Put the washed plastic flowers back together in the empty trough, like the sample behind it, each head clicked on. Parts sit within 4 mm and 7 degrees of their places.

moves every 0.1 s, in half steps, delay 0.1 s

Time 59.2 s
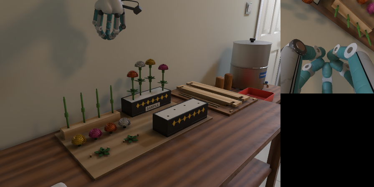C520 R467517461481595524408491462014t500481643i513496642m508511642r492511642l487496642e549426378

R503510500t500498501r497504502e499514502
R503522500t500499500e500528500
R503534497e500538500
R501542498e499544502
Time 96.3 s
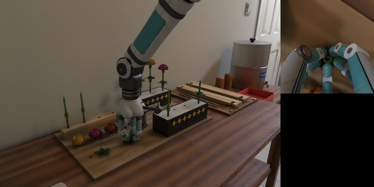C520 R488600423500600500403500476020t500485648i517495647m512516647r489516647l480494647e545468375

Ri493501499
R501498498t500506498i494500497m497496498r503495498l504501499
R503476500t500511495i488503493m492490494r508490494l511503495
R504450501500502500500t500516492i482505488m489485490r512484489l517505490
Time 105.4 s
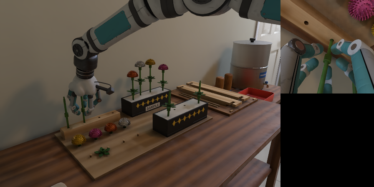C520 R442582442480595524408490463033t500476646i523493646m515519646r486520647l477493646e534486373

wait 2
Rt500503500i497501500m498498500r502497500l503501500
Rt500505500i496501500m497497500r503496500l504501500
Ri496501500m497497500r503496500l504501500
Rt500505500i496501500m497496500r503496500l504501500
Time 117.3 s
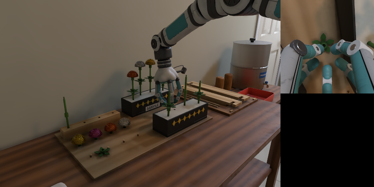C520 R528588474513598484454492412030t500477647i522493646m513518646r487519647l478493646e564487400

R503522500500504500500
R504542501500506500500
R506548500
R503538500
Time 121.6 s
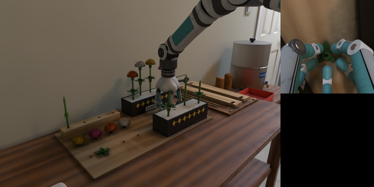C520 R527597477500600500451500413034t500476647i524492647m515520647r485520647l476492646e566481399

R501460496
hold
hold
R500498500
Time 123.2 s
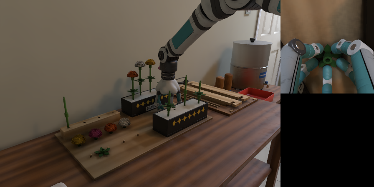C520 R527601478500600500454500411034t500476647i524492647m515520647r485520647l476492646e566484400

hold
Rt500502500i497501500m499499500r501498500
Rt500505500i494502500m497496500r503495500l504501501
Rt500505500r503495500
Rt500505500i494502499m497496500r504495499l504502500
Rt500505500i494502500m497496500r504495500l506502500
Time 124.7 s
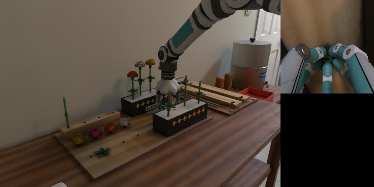C520 R527600478500600500454500411019t500484647i516495648m510515647r490514648l483495648e566483400

R501452498t500510495i483505491m491487492r510486492l514504492
R501440498
R501438498r510486491
R501438498
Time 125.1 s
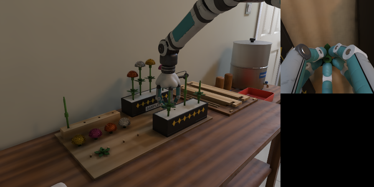C520 R527592478500600501454500411019t500484647i517495648m510515648r490514648l483495648e567478399

R501438498500502500500
R502432494498514499500
R504426493500526500500
R508430491500534500500
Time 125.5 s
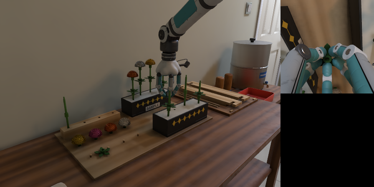C520 R527578477500600500450500413018t500484647i516495648m510515648r490514648l483495648e569470396

R510436488499536502500
R513440485499536502500t500511494i482506490m491487491l515505491
R516444482498536499500i483505490m491488491
R516448482498534499500
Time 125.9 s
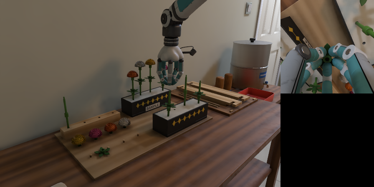C520 R529564475499600500429500430019t500484647i516495648m510515648r489514648l483495648e571461391

R517452480500534500500t500512494i481506489m490486490r511485490l516505490
R518452479500536500500t500511494i483505490m491488491r510486491l515505491
R519452477500536500500i482505490m491487491r511486490
R522454474500534500500t500513493i481506488m490485489r512484489l517505489
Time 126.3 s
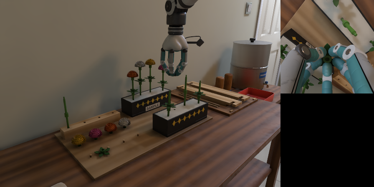C520 R532553471499600500412500452019t500484647i516495648m510515648r489514648l483495648e575453386

R523452473498534499500t500511494i483505490m491488491r510486491l515505491
R526450469498536499500
R527450468500534500500
R529452469500528500500
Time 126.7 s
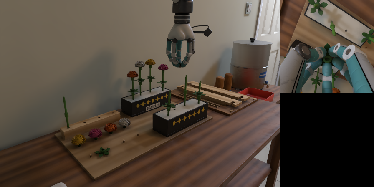C520 R538543466500600500403500478019t500484647i516495648m510515648r489514648l483495648e579445379

R526458472500522500500
R514476483498514499500
R505492494
hold
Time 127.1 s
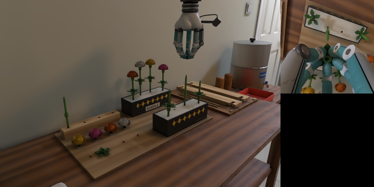C520 R543534460500600501400500495019t500484647i516495648m510515648r489514648l483495648e583439372

hold
R501526498
R501552498502498501500
R501560498
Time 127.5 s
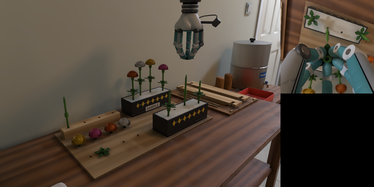C520 R543537460500600500400500495019t500484647i516495648m510515648r489514648l483495648e582439373

R501554498
R501542498
R501532498
R501526498
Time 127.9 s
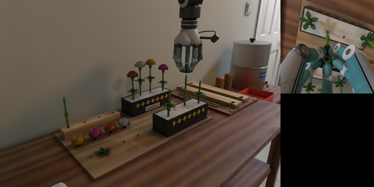C520 R542549461500600500400500494019t500484647i516495648m510515648r489514648l483495648e581442377

R501524498
R503534497
R501544496
R500546497
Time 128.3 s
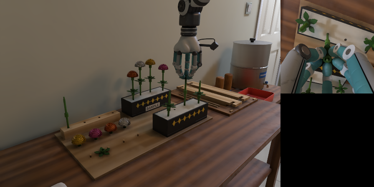C520 R543556461500600500400500494019t500484647i516495648m510515648r489514648l483495648e580444379

R501540498
R503530497
R501518498
R501508498
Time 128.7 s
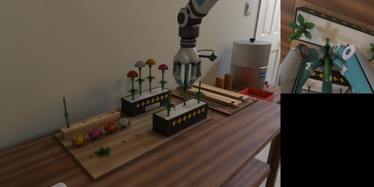C520 R543566460500600500400500494019t500484647i516495648m510515648r489514648l483495648e578447382

hold
Ri483505491
Rt500512493i481506489m490486490r511485489l516505490
Rt500513493i480506488m489485489r512483488l518506489
Rt500512494i481506489m490486490r511485490l516505490
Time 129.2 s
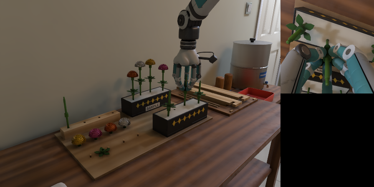C520 R543567460500600500400500494019t500484647i516495648m510515648r489514648l483495648e578448382

Rt500511494i483505490m491487491r511486491l515505491
R501498498t500505496i490503494m495493494r506492494l508503494
Rt500496499i501499498m501501498r499501498l499499498
Rt500492500i506498499m504505499r496505499l494498499
R501496498t500492501i507498500m504505500r496506500l494498500
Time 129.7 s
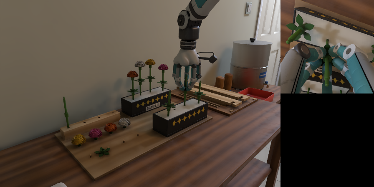C520 R543567460500600500400500494020t500483646i517494647m510515647r489514647l482494647e578448382

Ri507498500l494498500
Ri503499500l497499500
Rl499500500
R501488498
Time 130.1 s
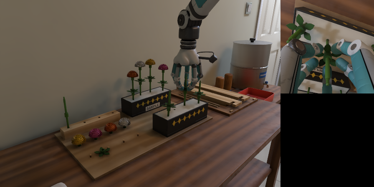C520 R543566460500600500400500494033t500475647i524492647m514520647r485520647l476492646e578448382

R501460498r501500500
R500432497t500501500
R500420497
R495422496
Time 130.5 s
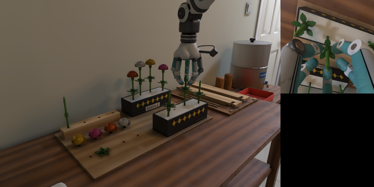C520 R542558460500600501400500494033t500475647i524492647m514520647r486520647l476492646e579445379

R484434494499498502500
R462452489502496501500
R432472481503492503500
R406486475505488504500
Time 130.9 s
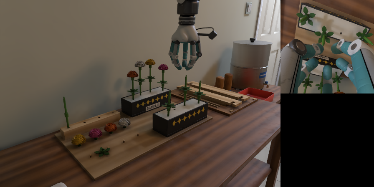C520 R538544459499600501400499493033t500476647i524492647m514520647r486520647l476492646e580441375

R397496473506488505500
R397502473508488506500
R399508474508486506500
R400510476508484506500
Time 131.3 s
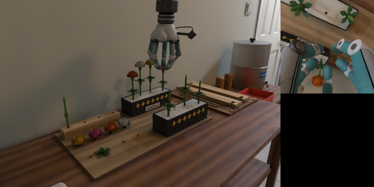C520 R516543454496600505401496484033t500476647i524492647m514520647r486520647l476492646e572442372

R400512476508484506500
R400512473508484506500
R399514474508484506500
R400514476508484506500
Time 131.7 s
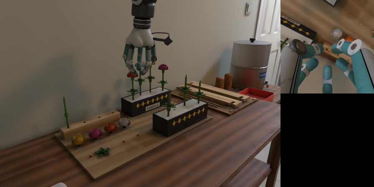C520 R493546448491599510404494471033t500476647i524492647m514520647r486520647l476492646e563447371

R400516476509484508500
R401516474509484508500
R403516475508486506500
R402516477508486506500
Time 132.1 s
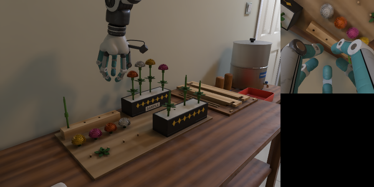C520 R470550442485598515409492459033t500476647i524492647m514520647r486520647l476492646e552454370

R400516476508486506500
R400516476508486506500
R402518477506488505500
R412518477505490507500
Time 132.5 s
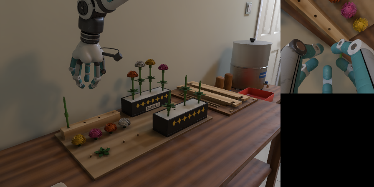C520 R447554436479596518414491449033t500476647i524492647m514520647r486520647l476492646e541467369

R429514482503492505500
R452506488503496503500
R478502495
hold
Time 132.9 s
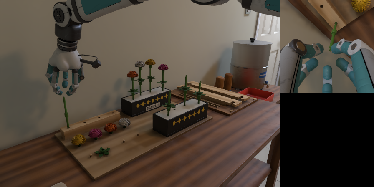C520 R430558432476595519418491444033t500476647i524492647m514520647r486520647l476492646e532483368

hold
hold
hold
hold
R506498502
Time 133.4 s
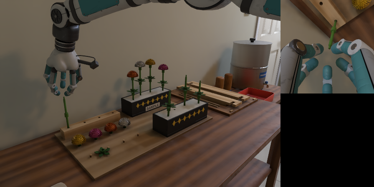C520 R429558432476595519418490444033t500476647i524492647m514520647r486520647l476492646e532483368

hold
hold
hold
R503526500
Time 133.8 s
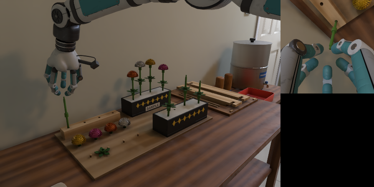C520 R430558432476595519418490444033t500476647i524492647m514520647r486520647l476492646e532483368

R503554500
R503568500
R503566500
R504564498
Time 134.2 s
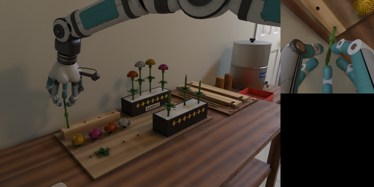C520 R429570432476595519418490444033t500476647i524492647m514520647r486520647l476492646e531487369

R504558498
R503540500
R504522501
R504508501
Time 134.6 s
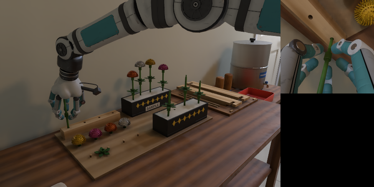C520 R429581432476595519418490444033t500476647i524492647m514520647r486520647l476492646e530494369

hold
R503498500
hold
Rt500503500i498501500m499498500r501498500l501500500
Rt500506500i495502500m497495500r503495500l504501500
Rt500506500
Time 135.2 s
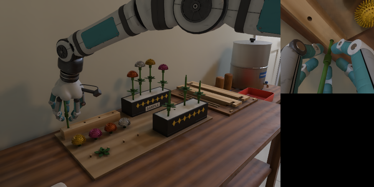C520 R430582432476595519418490444032t500477647i523492647m514520647r486520647l476492646e529494370

Rt500506500i495501500m497495500r503495500l504501500
Rt500506500i495501500m496495500r503495500l505502500
Rt500506500i495502500m496495500r503495500
Rt500506500i495502500m496495500r504495500l505502500
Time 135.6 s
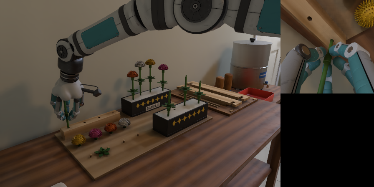C520 R430582432476595519418490444018t500485647i518494647m511514647r490514647l481494647e529494370

Rt500506499i495502500m496495499r504495499l505502500
Rt500501499i494502500m499499499r501499499l505501500
Ri496501499l505502499
Ri499500499l504501500
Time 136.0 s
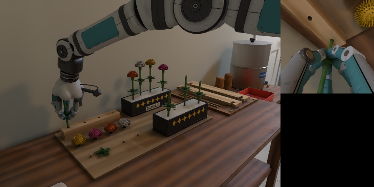C520 R430582432476595520418490444011t500488648i513496648m508512648r491512648l486496647e530494370

Rt500509496i490503494m493490494r508490494l508503495
Rt500515492i482506488m488483488r513483488l516505489
Rt500516491i479507486m486481486r514481486l519506486
R503492500t500513493i483506489m489485489r511485489l515505490
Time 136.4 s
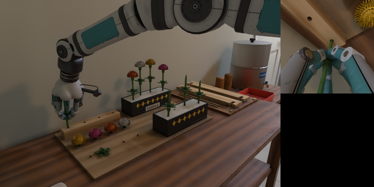C520 R430582432476595519418490444009t500489647i512496647m508511647r492511647l488496647e529494370

R503470500i483505490
R503448500
R507438501t500514492i482506489m488484489r512484488l515505490
R516438503499502502500t500513493i483506490m489485490r511485490
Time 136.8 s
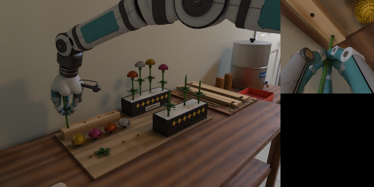C520 R430576432476595519418490444009t500489647i512496647m508510647r492511647l488496646e530491369

R546444508499506502500l514505491
R577452511498510499500m489485489r511485489
R596460513498512499500
R604472517497514497500t500514491i481506487m487483487r513483487l516506489
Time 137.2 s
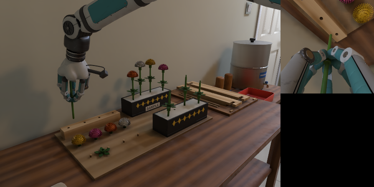C520 R439564434476595520415490448009t500489647i511497647m508511648r492511647l489496646e536474369

R608480518497516497500t500513493i483505489m489484489r511485489l514505491
R611484518498518496500t500514491i481506487m487483486r513483487l516506489
R610486515498518496500t500513493i483506489m488484488r512485489l515505491
R609488517497518497500t500514491i481506487m487483486r513484487l516506489
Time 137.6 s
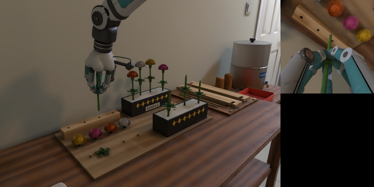C520 R462559438480596521409490459008t500489647i511497647m508510647r492511647l489496646e548457368

R608490518497518497500t500513492i483506488m488484488r512485488l514505490
R609492517497518497500t500513493i483505489m489485489r511485489l514505491
R609494517498518496500
R611496518498518496500
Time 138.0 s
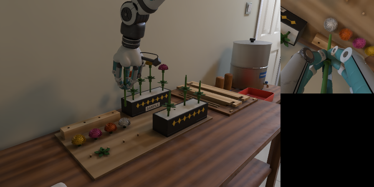C520 R486558442484596522405491472008t500489647i511497647m507510647r492511647l489496646e560446367

R609498517497518497500t500514492i481506488m488483487r513484488l516506490
R609498517497516497500t500513492i483506489m489485489r512486489l514505491
R609502517498514496500t500514492i482506488m488484488r512485489l515506490
R606506517498514496500t500513493i483506489m489485489r511486490l514505491
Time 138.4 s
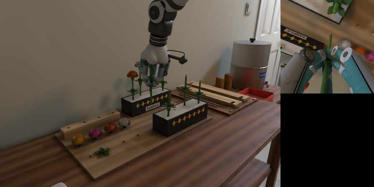C520 R511557447489597522401492485008t500489647i511496647m508510647r492511647l489496646e571440367

R585514514498512499500
R560518509498508499500
R533512504
Rt500513492
